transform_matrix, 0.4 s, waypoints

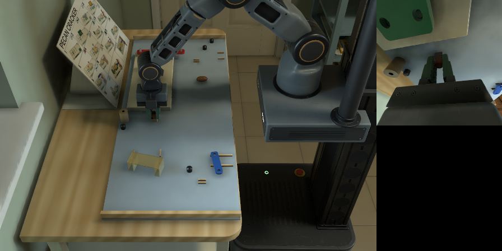R 535 89 46, 0 1 -100, -100 -2 0, 16. Base. Camera 375 1151 1025, 3 -71 -70, -100 -2 -2
matrix: 0.017 -1.000 0.001 0.535 -1.000 -0.017 0.007 0.089 -0.007 -0.001 -1.000 0.046; gripper: 0.016
base: 0.000 0.000 0.000

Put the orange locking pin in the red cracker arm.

matrix: 0.018 -1.000 0.001 0.531 -1.000 -0.018 0.007 0.082 -0.007 -0.001 -1.000 0.096; gripper: 0.000
